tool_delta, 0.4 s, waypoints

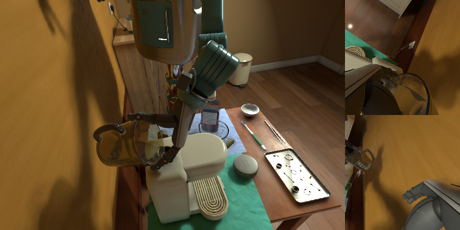R -186 63 684, 0 100 0, -58 0 -81, 96, tips 15 -12 123, 21 106 124, 4 106 125. L -96 301 269, -96 29 3, -26 -89 38, 96, tips 13 12 122, 22 -115 119, 2 -111 123. Camera 632, -6 65 76, 100 9 0

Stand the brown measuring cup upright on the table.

R500499500500500500500 L500503510520492502499t504449503i498536508m501526502
